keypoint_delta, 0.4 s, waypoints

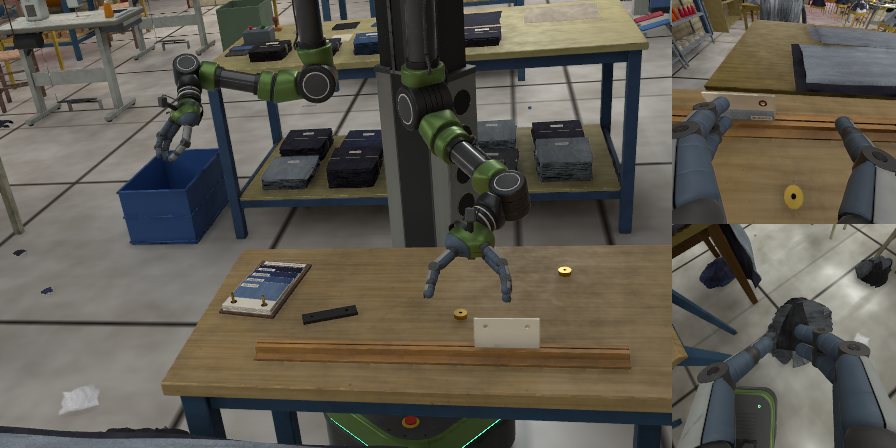R -504 637 1817, -47 74 -47, -70 0 71, 24, tips 0 -21 145, 12 20 147, -12 20 147. L 148 714 1150, -20 39 -90, -97 2 22, 117, tips 0 67 145, 12 -66 146, -12 -66 146. Base. Camera 1670, -5 44 90, 99 12 0

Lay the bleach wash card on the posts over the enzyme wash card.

R500500500504500496497500503t500499500i500500500m500500500 L558561478507433475501438487t500500500i500501500m500501500 B499501500
